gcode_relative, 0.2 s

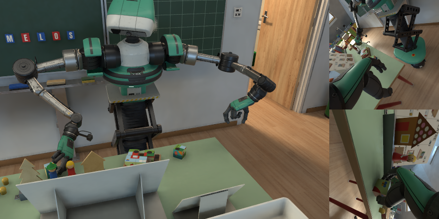R 431 -420 27, 18 -74 -65, 97 26 -2, 46, tips 15 16 124, 24 77 125, 7 78 125, -10 42 56, -22 42 51. L 446 405 142, 0 -1 -100, 36 93 0, 55, tips 15 -12 124, 24 -82 125, 6 -82 125, -10 -40 66, -22 -39 60. Camera 1440 -246 772, -85 26 -45, 28 96 1

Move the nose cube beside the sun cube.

T1 G91 G1 X-0.1 Y2.5 Z6.6 A0.0 B0.0 C0.0 S61.5
T1 M100 (thumb) 0.0 -6.0 0.0
T1 M100 (index) -0.2 7.5 0.0
T1 M100 (middle) 0.0 7.5 0.0
T1 M100 (ring) 0.5 -0.5 3.3
T1 M100 (little) -0.4 -1.0 3.1
